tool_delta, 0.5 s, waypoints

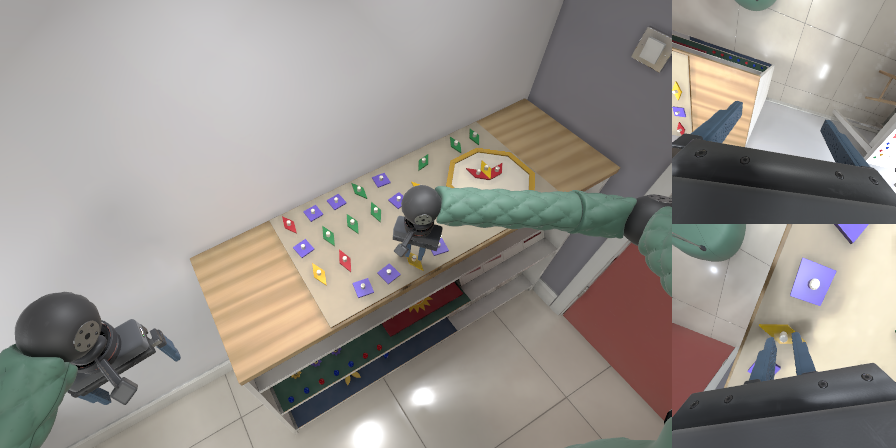R 133 942 558, 0 100 0, -93 0 36, 23. L -377 667 185, 0 100 0, -83 0 -55, 110. Base. Camera 990, -6 82 57, 100 8 0

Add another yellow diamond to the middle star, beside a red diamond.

R499499500 L500500500500500500500 B500500500
